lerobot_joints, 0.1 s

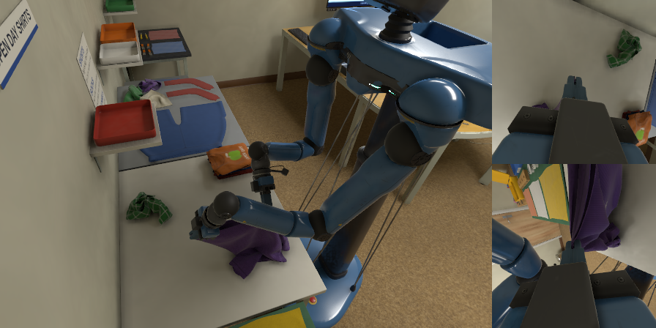R joints -15 -13 128 47 -91 26, 344 23 189, 7 77 -63, 5 -63 -77, 4. L joints -14 20 99 9 -89 17, 617 43 191, 43 -27 -86, -5 -96 27, 3. Torso joints 707. Base. Camera 650 606 1023, -25 -69 -68, -95 32 3
{"right_j1.pos": -15.1, "right_j2.pos": -13.2, "right_j3.pos": 128.3, "right_j4.pos": 46.6, "right_j5.pos": -91.2, "right_j6.pos": 25.8, "right_grip.pos": 4, "left_j1.pos": -14.3, "left_j2.pos": 19.9, "left_j3.pos": 98.8, "left_j4.pos": 8.7, "left_j5.pos": -89.3, "left_j6.pos": 17.1, "left_grip.pos": 3, "t1.pos": 707.0, "forward.pos": 0.0, "left.pos": 0.0, "turn_left.pos": 0.0}

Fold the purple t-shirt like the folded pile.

{"right_j1.pos": -10.8, "right_j2.pos": -15.0, "right_j3.pos": 124.0, "right_j4.pos": 47.4, "right_j5.pos": -91.6, "right_j6.pos": 19.2, "right_grip.pos": 6, "left_j1.pos": -19.1, "left_j2.pos": 19.7, "left_j3.pos": 93.5, "left_j4.pos": 2.5, "left_j5.pos": -85.1, "left_j6.pos": 19.6, "left_grip.pos": 0, "t1.pos": 707.0, "forward.pos": 0.0, "left.pos": 0.0, "turn_left.pos": 0.0}
